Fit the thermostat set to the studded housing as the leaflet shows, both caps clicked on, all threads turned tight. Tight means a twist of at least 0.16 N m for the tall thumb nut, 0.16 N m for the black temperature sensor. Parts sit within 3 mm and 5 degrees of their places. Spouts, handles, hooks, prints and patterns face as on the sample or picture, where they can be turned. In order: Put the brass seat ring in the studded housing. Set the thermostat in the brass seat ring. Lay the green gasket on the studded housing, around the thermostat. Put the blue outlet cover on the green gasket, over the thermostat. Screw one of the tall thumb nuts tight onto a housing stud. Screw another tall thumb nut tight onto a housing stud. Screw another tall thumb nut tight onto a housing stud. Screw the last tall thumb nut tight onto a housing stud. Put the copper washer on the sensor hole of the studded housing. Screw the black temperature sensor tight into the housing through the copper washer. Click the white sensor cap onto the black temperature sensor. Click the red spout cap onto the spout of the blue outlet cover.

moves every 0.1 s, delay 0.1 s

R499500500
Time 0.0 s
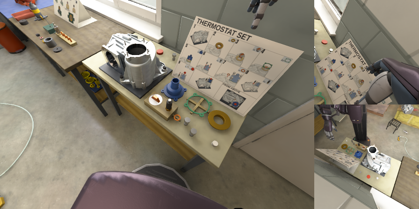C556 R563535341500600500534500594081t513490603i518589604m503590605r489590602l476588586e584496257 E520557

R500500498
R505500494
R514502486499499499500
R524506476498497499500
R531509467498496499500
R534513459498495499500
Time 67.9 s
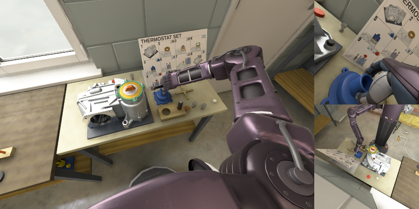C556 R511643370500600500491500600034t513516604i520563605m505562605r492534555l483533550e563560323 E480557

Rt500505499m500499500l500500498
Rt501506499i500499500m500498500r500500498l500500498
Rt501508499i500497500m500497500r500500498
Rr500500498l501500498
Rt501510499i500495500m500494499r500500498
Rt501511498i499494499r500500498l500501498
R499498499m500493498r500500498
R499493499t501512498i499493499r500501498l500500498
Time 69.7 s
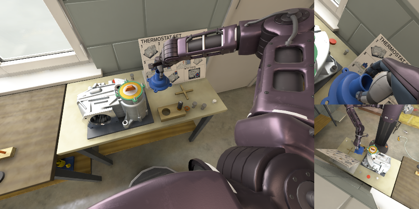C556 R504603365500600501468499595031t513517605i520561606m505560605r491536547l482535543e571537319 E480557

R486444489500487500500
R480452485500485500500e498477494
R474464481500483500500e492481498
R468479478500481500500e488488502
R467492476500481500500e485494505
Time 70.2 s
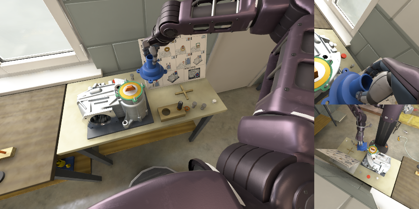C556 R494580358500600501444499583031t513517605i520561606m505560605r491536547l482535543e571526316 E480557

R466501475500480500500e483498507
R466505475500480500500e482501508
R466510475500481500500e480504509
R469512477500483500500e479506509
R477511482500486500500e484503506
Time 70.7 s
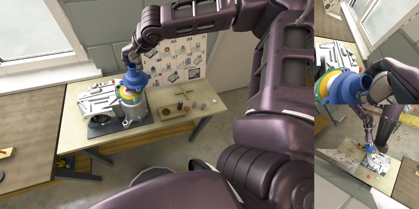C556 R477582346500600501420500560031t513517605i520561606m505560605r491536547l482535543e562525320 E480557

R485507488500491500500e490503504
R493502494500496500500e496502502
Re499501501
hold
hold
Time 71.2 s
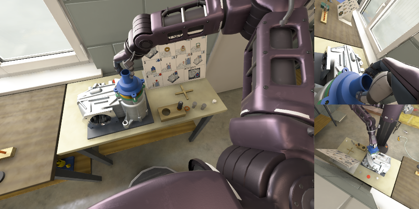C556 R472585342500600501413500550031t513517605i520561606m505560605r491536547l482535543e557526322 E480557

hold
R499501498499499501500
R500504498498498502500
R500505499
R500503499
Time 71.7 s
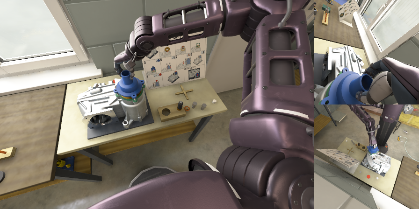C556 R472587342499600499413499548031t513517605i520561606m505560605r491536547l482535543e557527322 E480557

R499502498
R499503498
R499505499t500515497i498492498m501493498
R499506499
R500506498
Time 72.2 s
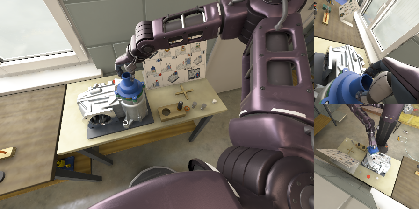C556 R472590342498600499413499548031t513517605i520561605m505561605r491536547l482535543e557529322 E480557

R500506498t500512498i499495499m500495499
Rt500504500i500498500m500498500
Rt500499500i500501500m500501500
Rt500497500i500503500m500503500
Rt500495500i500505500m500505500
Rt500488499i500511499m500512499r500500503l500498502
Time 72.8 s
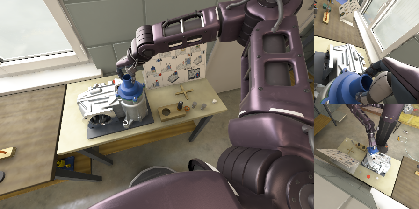C556 R472592342498600499413499548035t512515605i519563606m506562606r491536547l482535543e557531323 E480557

Rt500491500i500509500m500509500r500499503l500499502
R499500499t500495500i500505500r500498506l500498505
Rt500499500r500499504l500499503
Rr500500503l500500501
Rr500500502l501500501
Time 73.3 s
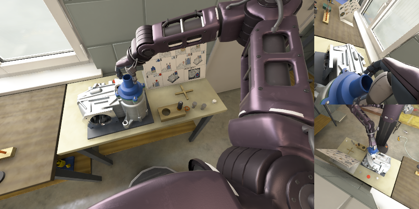C556 R472592342498600499413499548055t512506605i519573605m506573606r492534552l481533547e557531323 E480557

hold
Rr500500502
Rl500500501
Rr500500501l500500502
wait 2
R500494499
R500486499
R504475499500502500500
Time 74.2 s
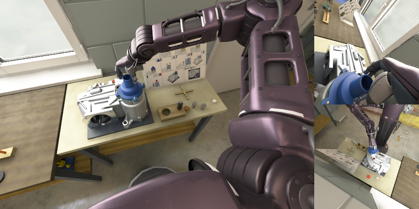C556 R472591342498600499413499548054t512506605i519573605m506573606r492534555l482533550e557530323 E480557

R510468499500505500500t500505500i500496500m499495500e512481490
R523468500500510499500
R534472500500515499500i500496500m500495500
R540484501500518500500t500504500i500495500m500495500
R542499501500519500500t500504500
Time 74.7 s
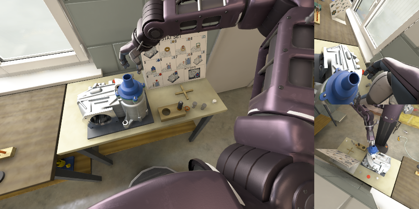C556 R481577343499600499420500560046t512510605i519569605m505568606r492534555l482533550e566523317 E480557

R541516502499518499500t500502500i500499500m500498500
R540527502500518499500t500507499i500497500m500496499r500500499l500500499
R541533502500518499500t500502500i500498500m500498500r500499500l501500500e527519488
R541534501500519499500t501507499i500495499m500496499r500500499l500500499
R541535501500519499500t500498500i501500500m500502500r500500501l500500501
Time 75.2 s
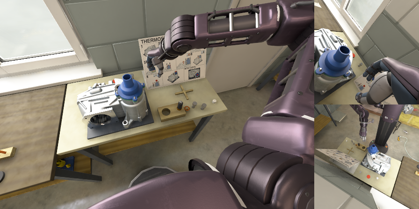C556 R502585344498600499443500582035t513516604i519564606m505563605r492534555l482533549e581529311 E480557

R540535501500518499500
R540535502500518499500i500502500e525529484
R541534502500519500500i500501500e523527482
R541534502500519500500e519524482
R540534501500518499500e517522483
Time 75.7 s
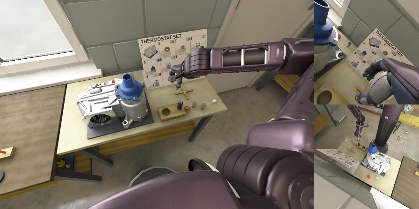C556 R523603345498600499474500596037t512515604i520564605m505564605r492534556l482533550e593542303 E480557

R541535502500518499500
R541534502500519499500
R540534502501518499500
R541534502501518499500
R541534502500518500500
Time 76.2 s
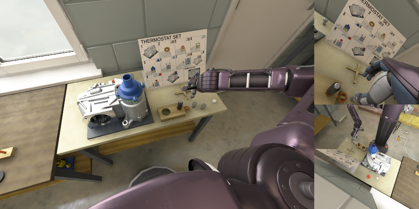C556 R545621346499600500506500600037t512514604i520564605m505564605r492534556l482533550e600551295 E480557

R540533502500519500500
R537531502500517500500
R532527501500515499500
R522519501500511499500
R514512501501507499500
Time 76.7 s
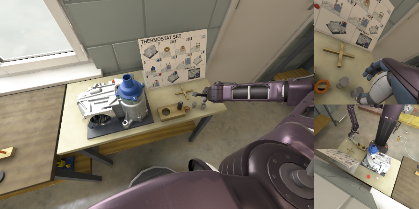C556 R565638347499600500536500593037t512514604i520564605m505564605r492534556l482533550e602555292 E480557

R506505500
hold
R499499500500500500500
hold
hold
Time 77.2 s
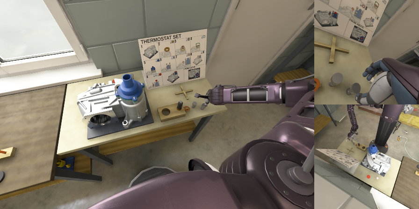C556 R569641347500600501542499591037t512514604i520564605m505564605r492534556l482533550e602556292 E480557

R499504500e500504499
R499509500
R499515500499500500500
R499517500
R499515500
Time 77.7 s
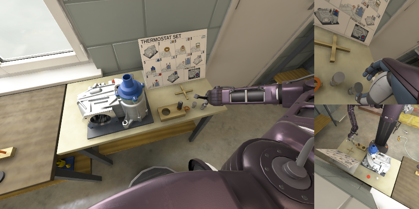C556 R568644348499600500542500591037t512514604i520564605m505564605r492534556l482533550e601558294 E480557

R499512499
R499506499
hold
hold
Rt500512500i500488500m500488500
hold
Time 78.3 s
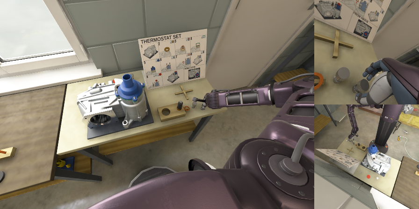C556 R568649348499600500542500591037t512514604i520564605m505564605r492534556l482533550e599559296 E480557

Rt500506500i500494500m500494500
Rt501504499i499499499m500499499r500500499l500500499
Rt501509497i499498498m500498498r500500497l500500498
Rt501511497i499496498m500496498l501500498
Ri499495499m500495498l501500498
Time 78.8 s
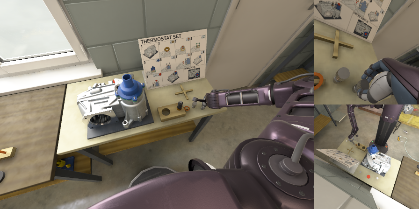C556 R568649348499600500542500591020t513524604i520555605m505556605r492534555l482533549e599559296 E480557

Ri499494499m500494498r500500498l501501498
Rr500500498
Rt500509498r500500498l500500498
Ri500495499r500500498l500500498
hold
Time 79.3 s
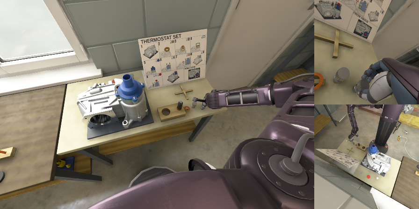C556 R568649348499600500542500591019t513524604i519555605m505556605r492534551l483534547e599559296 E480557

Rr500500498l500500498
hold
hold
R499499501r500501498l500501499
hold
R499499500
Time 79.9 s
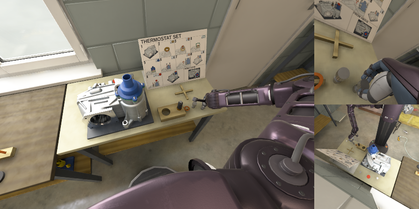C556 R568649348499600500542500591018t512524604i520554605m505556605r492534549l482534544e599559296 E480557

hold
R500498499
R500493499r499501499l500501499
R499486500
R496475499500498500500
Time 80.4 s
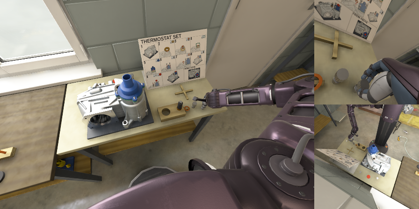C556 R568648348500600500542500591019t512524604i520554605m505556605r491535547l482535543e599559295 E480557

R492464499500496500500
R485454499500492500500
R480450499500489500500
R478448500500488500500
R478448500500488500500
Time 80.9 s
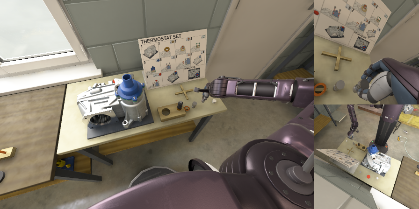C556 R562627348499600500530500595018t512524604i520554605m505556605r491536547l481536542e604554289 E480557

R478448500500488500500
R478448499500488500500
R477448499500488500500
R476448500500487500500
R473451500500486500500
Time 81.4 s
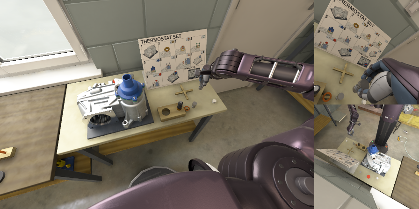C556 R551600348500600500509500600018t512524604i520554605m505556605r491536547l481536542e606551286 E480557

R468455500500485500500t502510497r500501500
R462464500500483500500e487486520
R458474500500482500500e483485523
R455485500500481500500e482486524
R453493500500481500500
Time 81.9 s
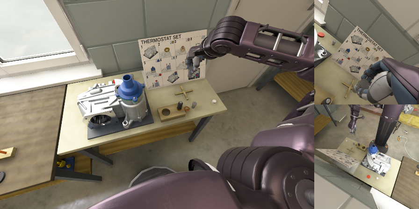C556 R533582348500600500480500598018t513524604i520554605m505556605r491536547l481536542e600545295 E480557

R453498500500481500500
R453502499500481500500
R452504499500480501500
R452508499500480501500
R453511499500481500500e472497522
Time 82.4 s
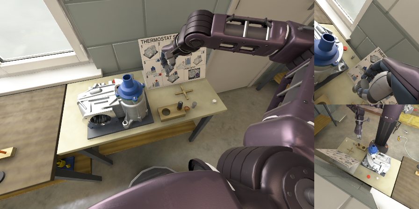C556 R509582348500600500448500585018t513524604i520554605m505556605r491536547l481536542e588541308 E480557

R453514499501481500500
R456515499501482500500
R460515499500484501500
R470512499500488501500
R481507499500493501500
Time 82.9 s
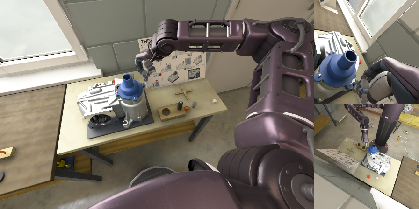C556 R488590348500600500424500565018t513524604i520555605m505556605r491536547l481536542e573541319 E480557

R491503499500496500500
hold
R500499499501500500500
Rt500510497m500496499
hold
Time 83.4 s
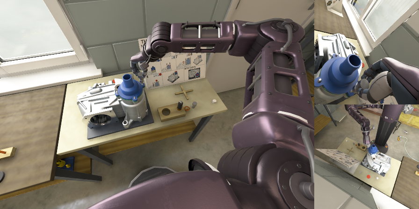C556 R484591348500600500421500561018t513524604i520555605m505556605r491536547l481536542e569543321 E480557

hold
hold
hold
R500499498
hold
hold
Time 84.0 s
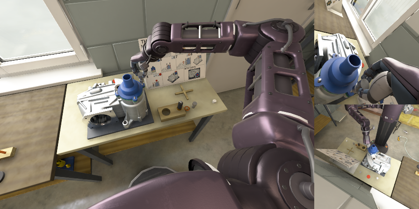C556 R484591348500600500421500561018t512524604i520555605m506556605r491536547l481536542e569543321 E480557

hold
R499502498t502514496i499493498m499493498
R499504498t502515495i499492497m499492497
R500505498t502516495i498491497m499491497
R500505498m500491497
R500505499
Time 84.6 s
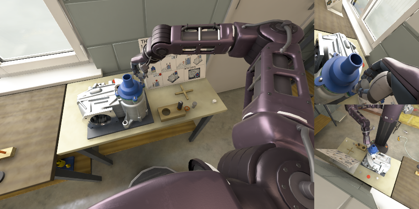C556 R484593348500600500421500561017t512525604i520554605m505555605r491536547l481536542e569543321 E480557

R499504500
R499503500
R499502500500500500500
hold
R499500500500502500500
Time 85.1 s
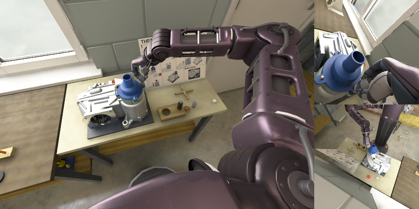C556 R484595348500600500421500561017t513524604i519553605m505554605r491536547l481536542e569545321 E480557

R499500500500511500500
R499500500500522500500e492496503
R499500500500536500500
R499500500500546500500e472486509
R498501500500552500500e459469509
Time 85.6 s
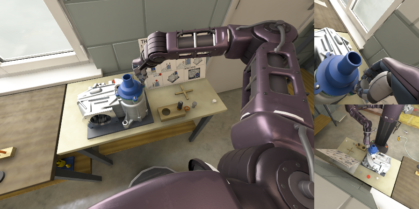C556 R484595348500600500442500581017t513524604i520554605m505554605r491536547l481536542e566544323 E480557

R498501499500554500500e448456506
R499500499500553499500e440449498
R499500500500553499500e434448490
R500500500500554499500e434458485
R500500499500553500500e440470483
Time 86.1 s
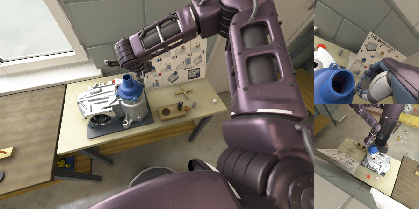C556 R484595348499600500529500596017t512524604i519553605m505554605r491536547l481536542e539523323 E480557

R500500499500544500500e453482485
R499500499500533500500e466491488
R499500499500517500500
R499500499500506500500
hold
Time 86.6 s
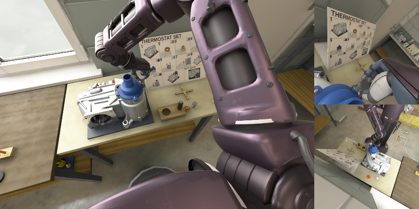C556 R485595349500600500582500557017t512524604i519553605m505555605r491536547l481536542e519514317 E480557

hold
Rt501509498i500496499m500496499
R501500498500498500500t500499500i500499500m500499500
R507500493500496500500t500498500i500502500m500502500
R514501490500493500500t500496500i499504500m500504500
R520500496500493500500t499494500i499508500m500508500r500500501l500500501e518491499
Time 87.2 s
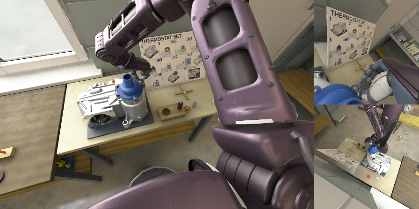C556 R486595348499600500581500558021t513522604i520555605m505555605r491536547l481536542e520514317 E480557

R520499505500494500500t500494500i500507500m500507500r500497503l501497503e517494500
R508499509500495500500r500499504l500499503
R495500507500495499500t501498500r500498504l501498505
R487500501500495499500r500500505
R484499498500495500500l500500503
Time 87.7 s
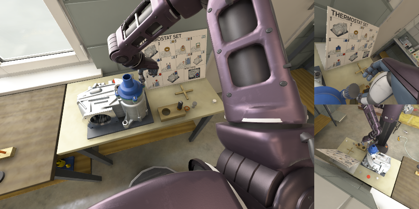C556 R491595349500600500575500566035t510516604i520563605m505563605r491534551l482534546e525512317 E480557

R484499503500495500500t505499501r500500503l500500501
R487500509500495500500t505500501l500500501
R494500513501495500500
R499500514501495500500t504503500l501500501
R499499512500495500500t503505500
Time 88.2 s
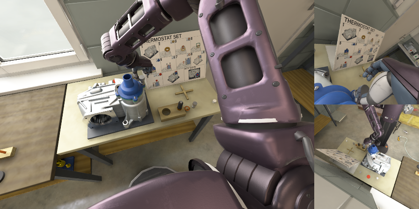C556 R486595352500600500568500573038t513512605i520563605m505563605r491534555l482533549e523513318 E480557

R495500507500495500500
R490500495500495501500t499504499
R491499483500495500500t498500499
R506499476500495500500e506488495
R522499478501495500500t498498500
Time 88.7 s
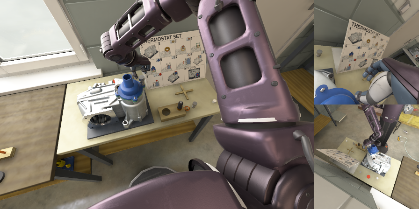C556 R483596353500600500561501579033t514517604i520563605m505563605r491534555l482533550e523514318 E480557

R527500492500495500500
R520500507500495500500
R505500511500496500500
R492499506500495500500
R486499498500495500500
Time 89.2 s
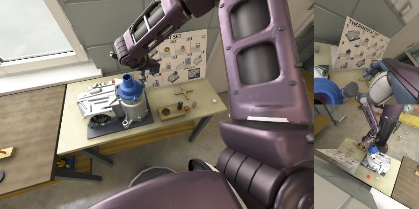C556 R492596351499600500554500584035t513515604i520563605m505563605r491534555l482533550e531510317 E480557

R485499494500495500500
R484499498500495500500t505500501
R484500504500495500500t507501501
R490500511500495500500
R495500514500496500500t505504500
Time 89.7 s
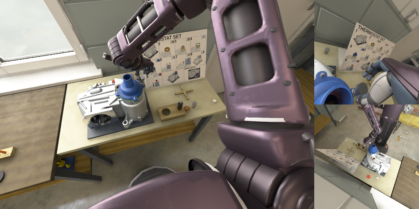C556 R485596351500600500546500589038t511512605i520563605m505563605r491534555l482533550e528511318 E480557

R495499511501496500500
R492499505501495500500t501505499
R492500492500494500500t499503499e495496497
R496500482500495500500t498500500
R512499479500495500500t497499500e515493498
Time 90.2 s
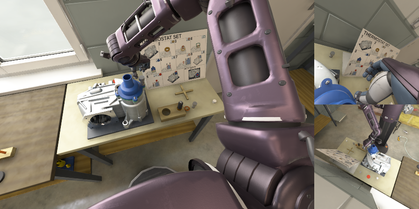C556 R482596354500600500538500592034t516517604i520563605m505563605r491534555l482533550e527512318 E480557

R527499485500495500500e535500503
R528500500500495500500e536504505
R517500513500495500500
R501500512500495500500
R490500503500495500500e501507503
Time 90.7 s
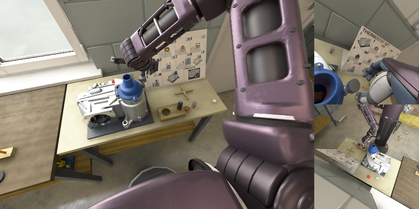C556 R491596351500600500530500595035t513516604i520563605m505563605r491534555l482533550e538512319 E480557

R487499494500495500500e499507503
R488499491500495500500t502499500e499506503
R486499494500495500500t505498501e495504502
R484500500500495500500
R486500507500495500500t505501500
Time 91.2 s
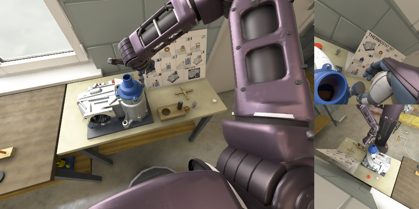C556 R486596351500600500521500598036t510514604i520563605m505563605r491534555l482533550e538515320 E480557

R491499512501496500500t505503500
R492499510501496500500t503504500
R491500503500495500500t501505499
R494500490500495500500t499504499
R501500481500495500500t498501500
